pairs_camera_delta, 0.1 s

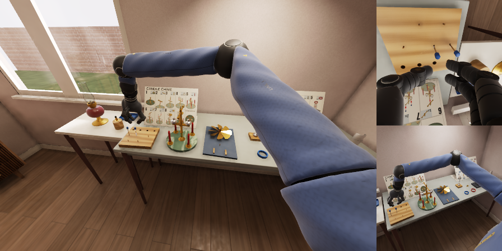R -343 -32 804, -21 61 76, -96 -29 -3, 24, tips 0 -24 176, 15 22 178, -15 23 178. Base. Head -7 34. Camera 1375, 0 -82 -57

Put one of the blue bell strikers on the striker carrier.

position x=-6 y=+4 z=+4 rotation rx=+0.1 ry=+0.4 rz=+1.1 grip=+1 thumb thumb_x=+0 thumb_y=+0 thumb_z=+0 index index_x=+0 index_y=-1 index_z=+0 middle middle_x=+0 middle_y=+0 middle_z=+0 | base forward=+0 left=+0 turn_left=+0.0
